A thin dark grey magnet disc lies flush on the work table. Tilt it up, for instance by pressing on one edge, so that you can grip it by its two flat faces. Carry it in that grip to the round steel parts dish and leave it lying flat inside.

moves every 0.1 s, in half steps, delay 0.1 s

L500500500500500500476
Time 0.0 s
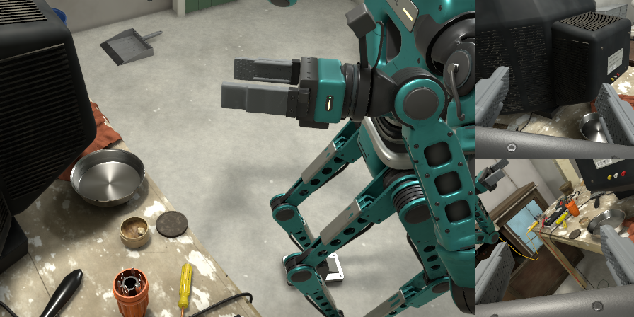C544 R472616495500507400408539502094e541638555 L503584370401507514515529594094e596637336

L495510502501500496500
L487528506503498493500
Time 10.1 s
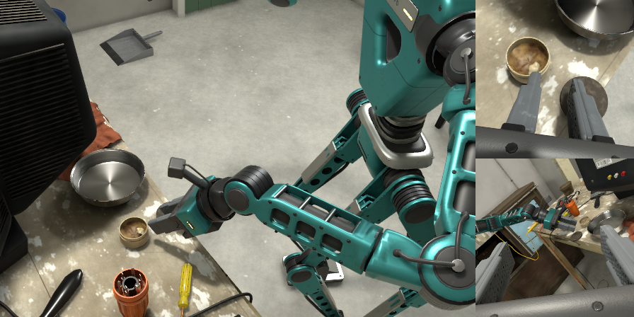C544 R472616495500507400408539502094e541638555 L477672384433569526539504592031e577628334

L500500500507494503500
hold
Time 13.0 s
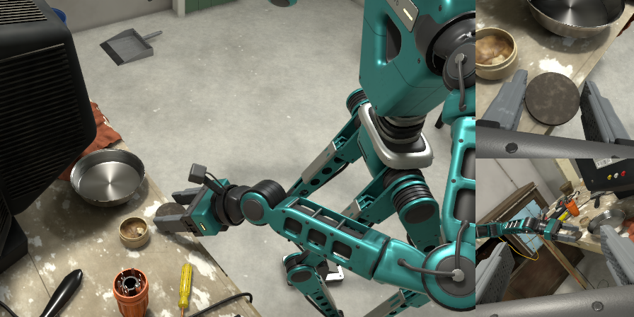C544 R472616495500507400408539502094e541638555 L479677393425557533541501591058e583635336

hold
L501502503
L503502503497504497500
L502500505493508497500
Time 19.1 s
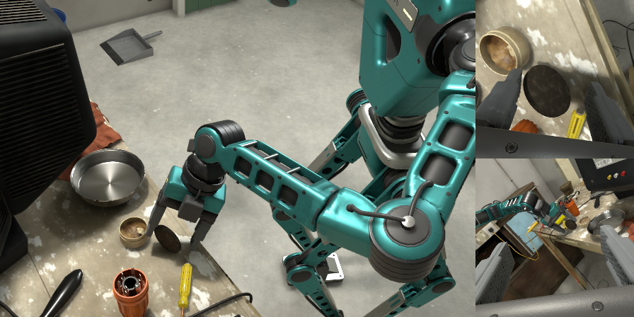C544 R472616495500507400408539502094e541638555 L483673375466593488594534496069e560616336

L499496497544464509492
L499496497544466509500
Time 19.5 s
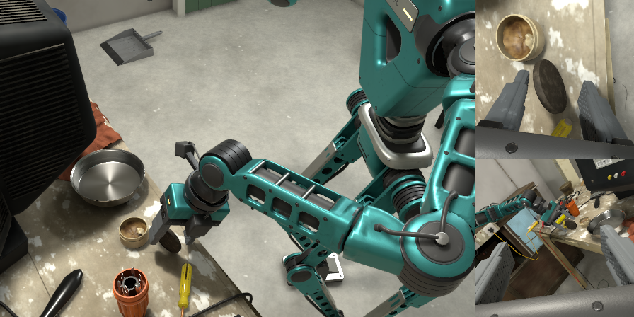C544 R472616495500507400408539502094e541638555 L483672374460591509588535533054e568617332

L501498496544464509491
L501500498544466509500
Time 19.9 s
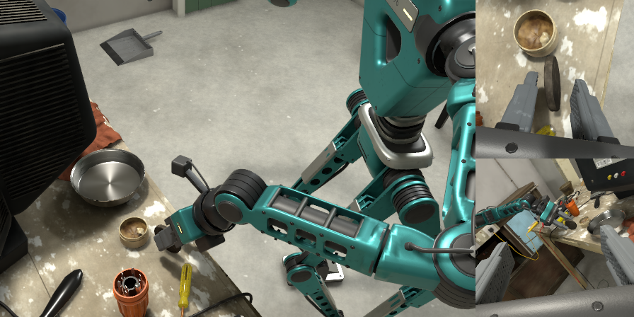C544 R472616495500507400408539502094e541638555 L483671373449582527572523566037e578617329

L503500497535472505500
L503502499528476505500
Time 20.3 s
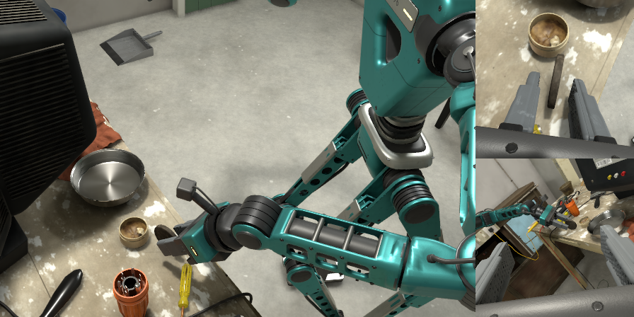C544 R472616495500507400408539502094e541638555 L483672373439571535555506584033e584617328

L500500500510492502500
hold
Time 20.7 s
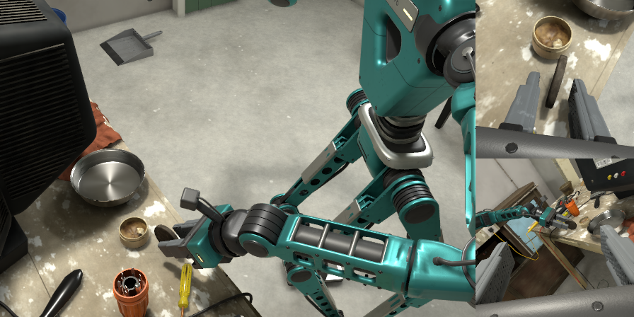C544 R472616495500507400408539502094e541638555 L483672373435567537549500587033e586617327

hold
hold
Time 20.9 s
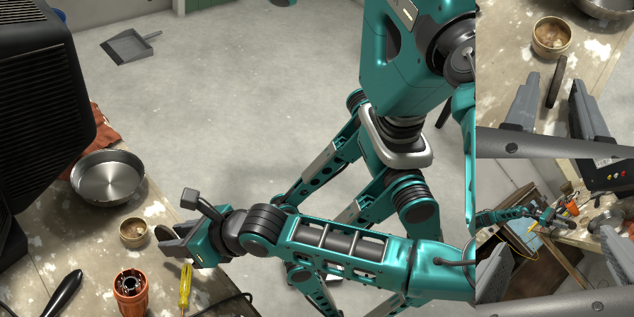C544 R472616495500507400408539502094e541638555 L483672373435567537549499587032e586617327

hold
hold
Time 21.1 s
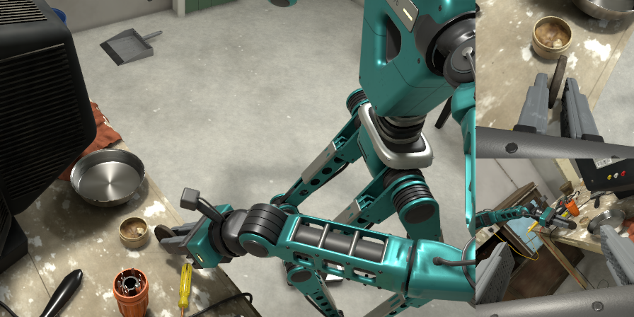C544 R472616495500507400408539502094e541638555 L483672373435567537549499587014e586617327

hold
hold
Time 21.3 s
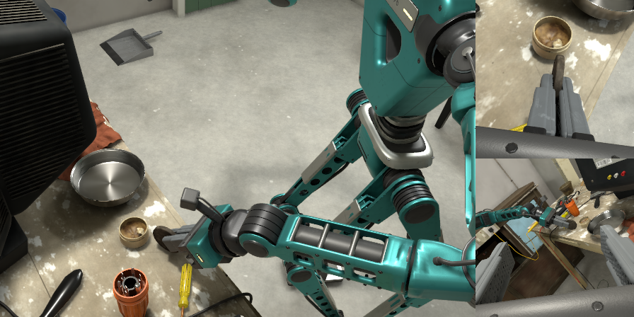C544 R472616495500507400408539502094e541638555 L483672373435567537549499587007e586617327

hold
L500498500
L499486502496502500500
L495470507490504503500
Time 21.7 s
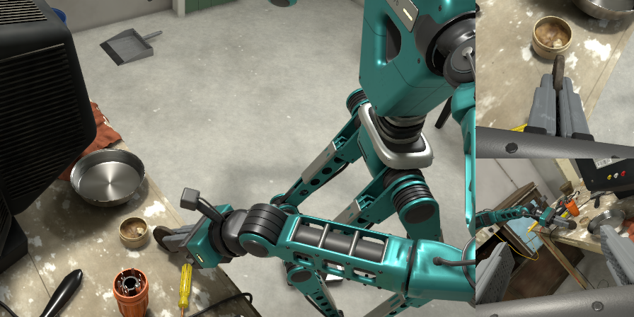C544 R472616495500507400408539502094e541638555 L483672373435567537549499587007e586617327

L484454524477508504500
L473446541462512504500
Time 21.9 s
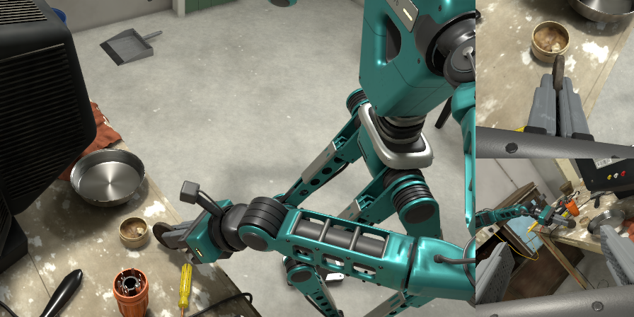C544 R472616495500507400408539502094e541638555 L483668373435568535550503586007e585616327

L461452555450514506500
L452464565445516508500
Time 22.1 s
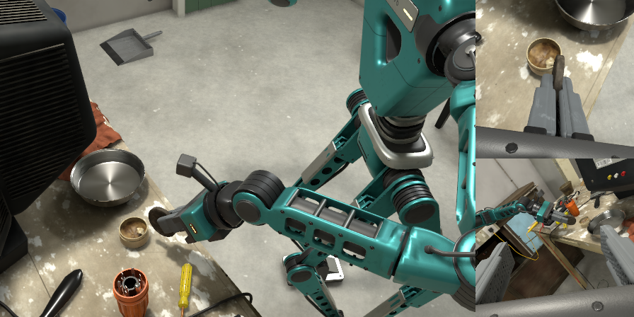C544 R472616495500507400408539502094e541638555 L480663378436571528554516583007e580617328

L448476570442518509500
L445486573441518509500
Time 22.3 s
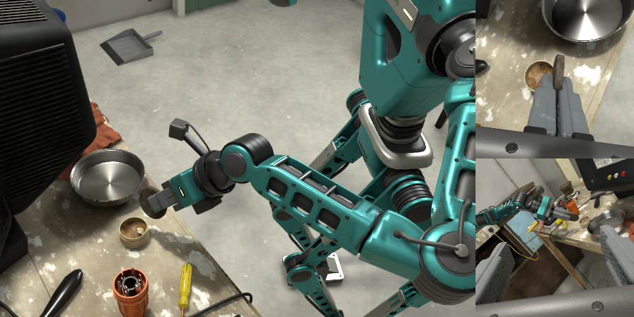C544 R472616495500507400408539502094e541638555 L475659385435574517558534574007e570620333

L445496573441516509500
L446504571443518507500
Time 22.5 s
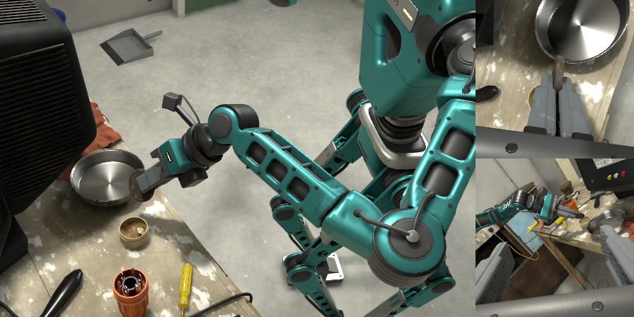C544 R472616495500507400408539502094e541638555 L469657393434575504562551560007e558622340

L449510562449516508500
L457514549457514506500
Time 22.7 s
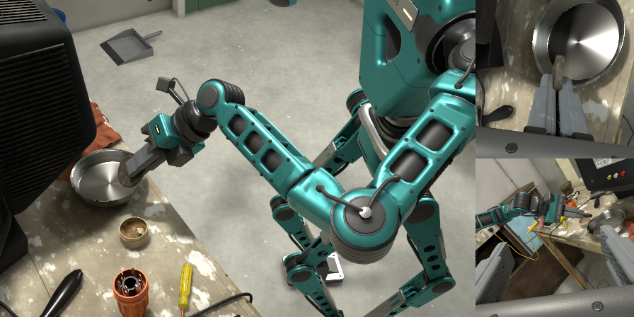C544 R472616495500507400408539502094e541638555 L462657401431572492563565542007e548623349

L470516533468510504500
L480514518480506503500
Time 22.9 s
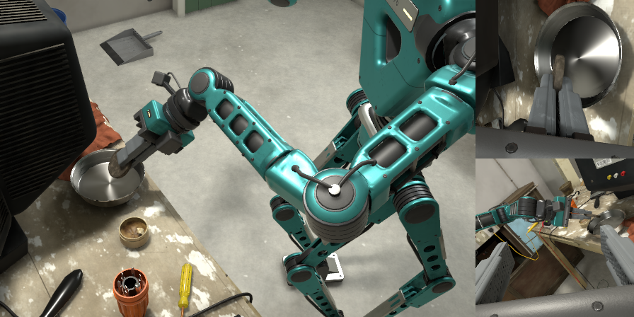C544 R472616495500507400408539502094e541638555 L457659407429568483563572527007e541623357

L491508507
hold
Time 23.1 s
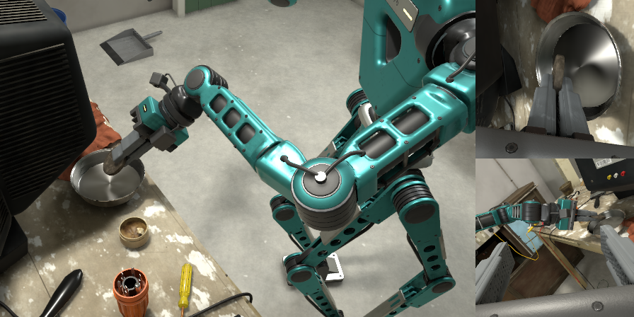C544 R472616495500507400408539502094e541638555 L455660409428566479563575519007e539623361

hold
hold
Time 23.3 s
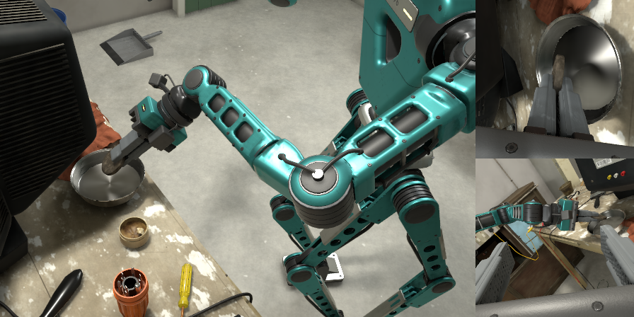C544 R472616495500507400408539502094e541638555 L455661409428566479563575519007e538623362

L493512497
L483522493e497498503
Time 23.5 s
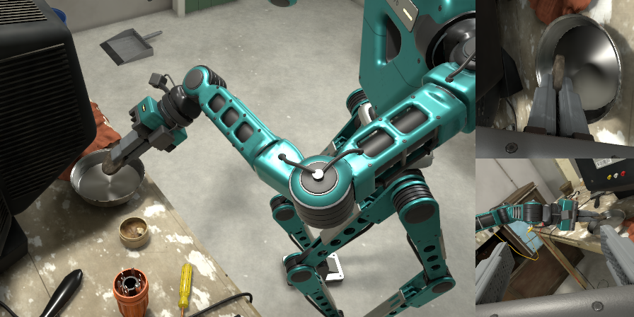C544 R472616495500507400408539502094e541638555 L454661409428566479563575519007e539623362

L483530493e494492504
L487532495499500502500e494490504
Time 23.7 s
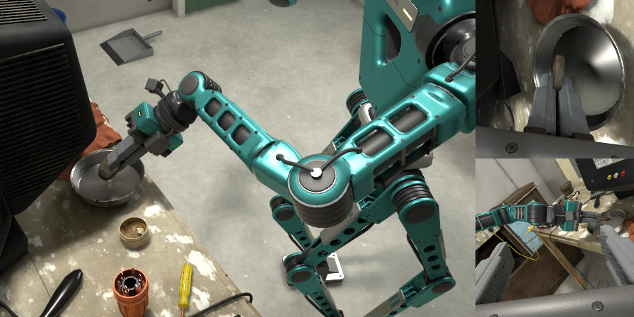C544 R472616495500507400408539502094e541638555 L452664408428566479563575519007e538623362

L494528498
L497518497
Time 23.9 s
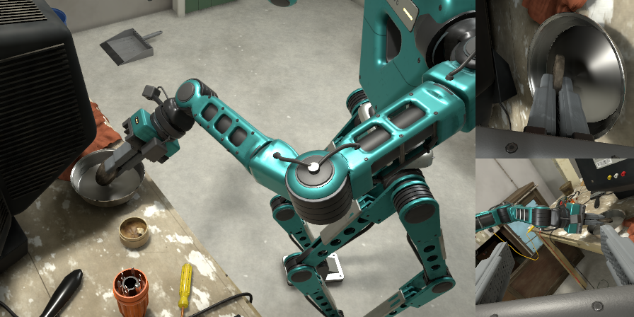C544 R472616495500507400408539502094e541638555 L451668408427565479563576518007e537622363

L499510497
L500504500500500500510
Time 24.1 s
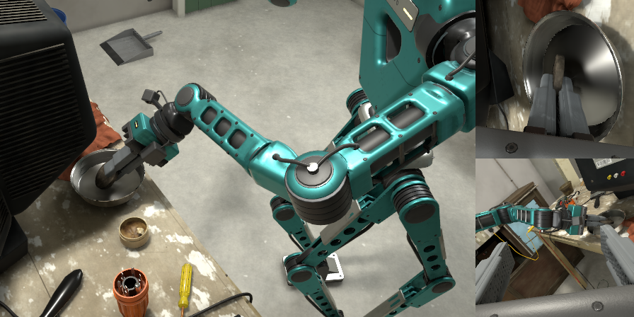C544 R472616495500507400408539502094e541638555 L451669408427565479563576519007e537623363

hold
hold
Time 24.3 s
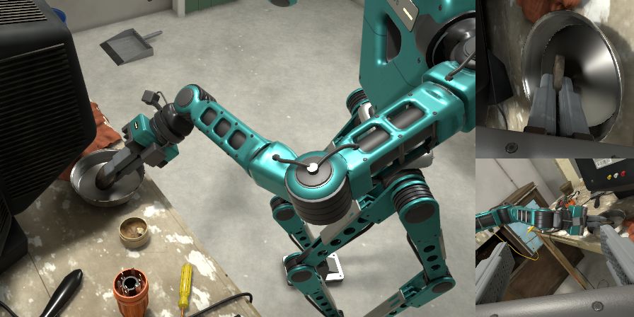C544 R472616495500507400408539502094e541638555 L451670408427565479563576518007e538623363

hold
L503500499
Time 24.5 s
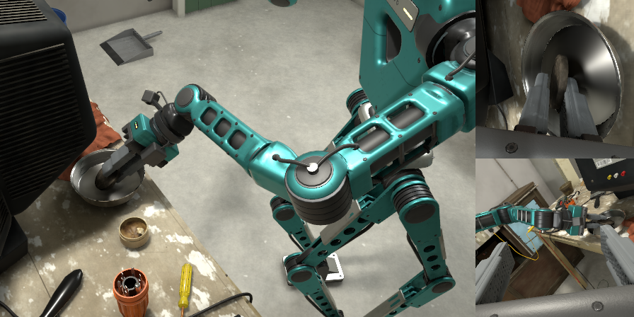C544 R472616495500507400408539502094e541638555 L451670408427565479563576518017e538623363

L512498503
L521496506
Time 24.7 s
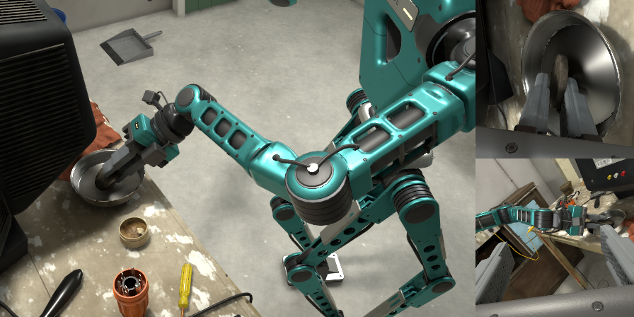C544 R472616495500507400408539502094e541638555 L452669408427565479563576518017e538623363

L527486509
L526476506
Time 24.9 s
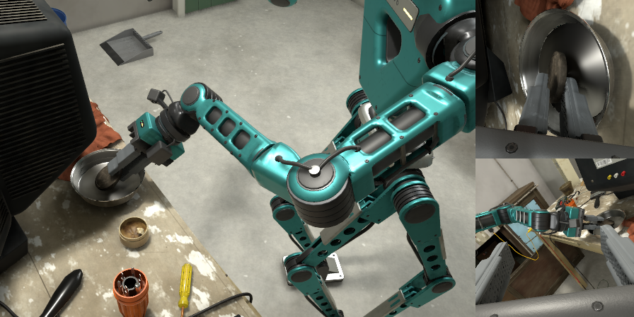C544 R472616495500507400408539502094e541638555 L454669409427565479563576518017e538623362

L514472503
L502478501
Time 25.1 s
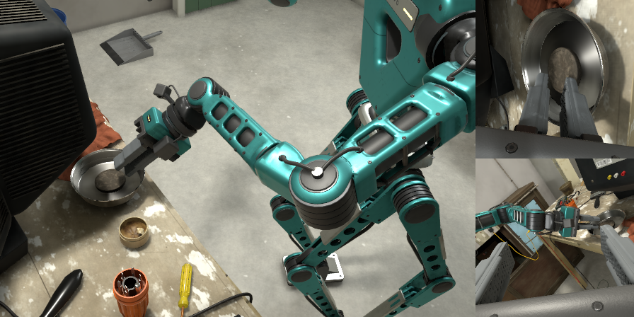C544 R472616495500507400408539502094e541638555 L457666409427565479563576518017e539623361

L498488499
hold
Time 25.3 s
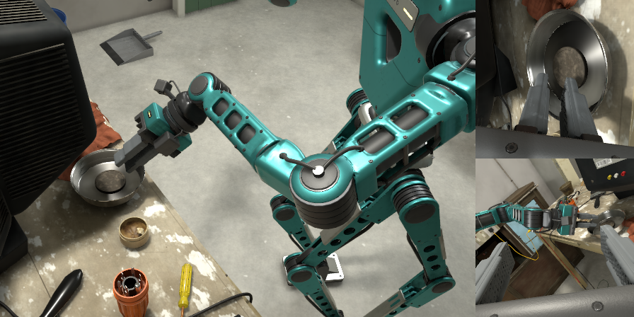C544 R472616495500507400408539502094e541638555 L457664409427565479563576518017e538621361

hold
L506486502
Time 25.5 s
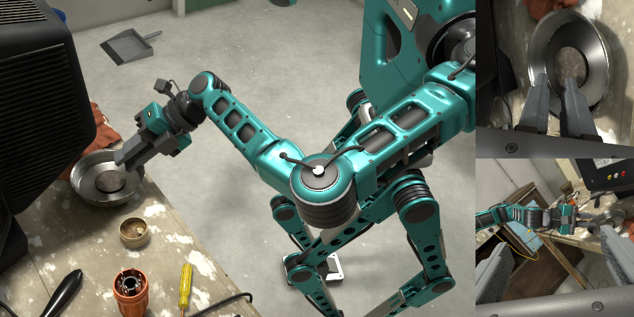C544 R472616495500507400408539502094e541638555 L457663409427565479563576518017e538621361

L513472505500500500540
L527466509500500500540
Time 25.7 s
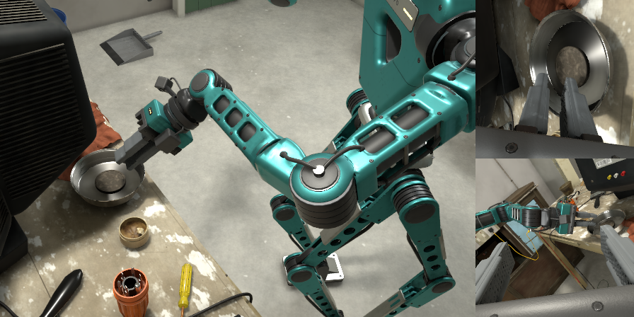C544 R472616495500507400408539502094e541638555 L458661410427565479563576518017e538621360

L540468514500500500540
L545470516500500500540
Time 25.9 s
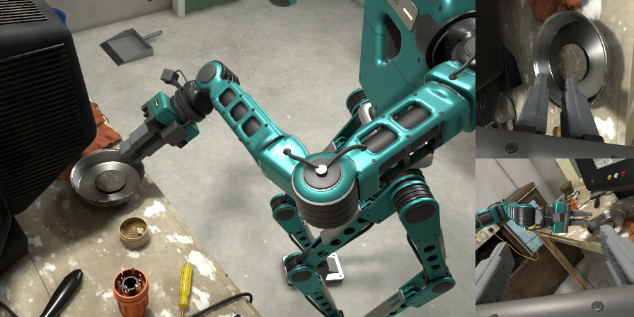C544 R472616495500507400408539502094e541638555 L461658411427565479563576518023e539620359

L545472516500500500532
L536480512
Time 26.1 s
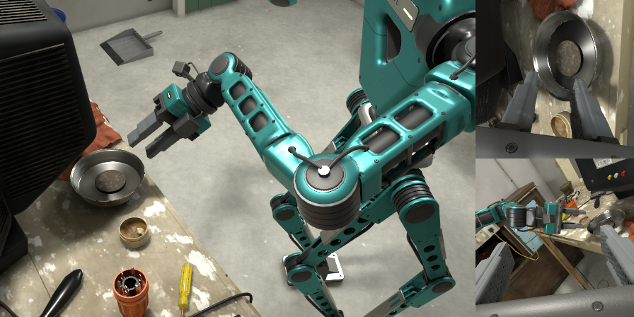C544 R472616495500507400408539502094e541638555 L466654413427565479563576518041e539619358

L524488510
L511494504
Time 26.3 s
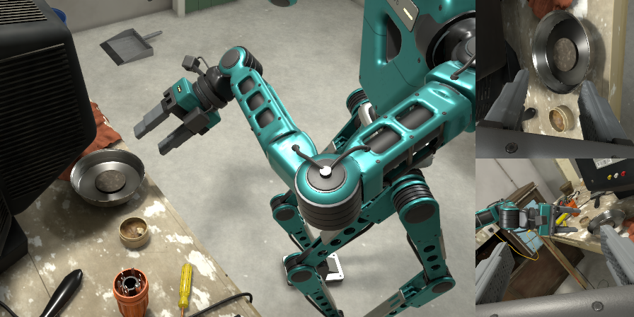C544 R472616495500507400408539502094e541638555 L470652414427565479563576518059e539619358

hold
L500500500
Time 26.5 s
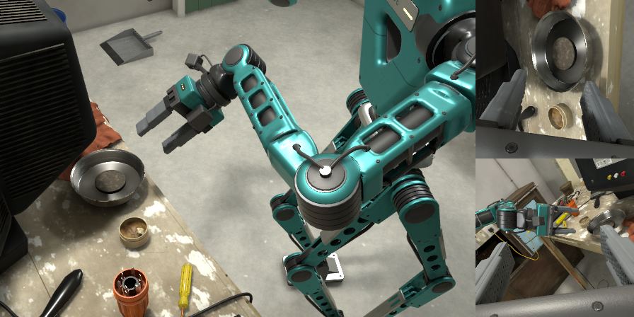C544 R472616495500507400408539502094e541638555 L471652414427565479563576518059e539618358

hold
hold
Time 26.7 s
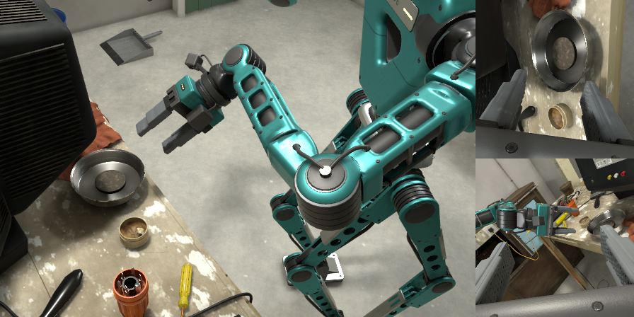C544 R472616495500507400408539502094e541638555 L471652414427565479563576518059e539618358

hold
hold
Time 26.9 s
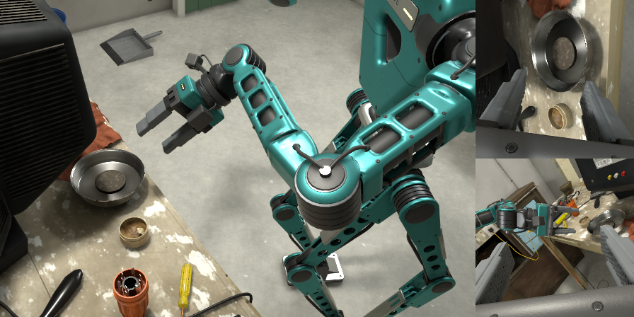C544 R472616495500507400408539502094e541638555 L471652414427565479563576518059e539618358

hold
hold
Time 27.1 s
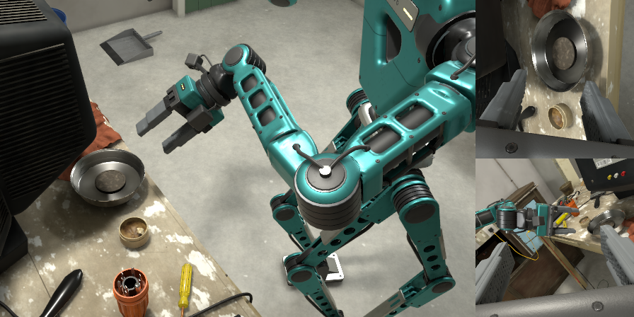C544 R472616495500507400408539502094e541638555 L471652414427565479563576518059e539618358

done
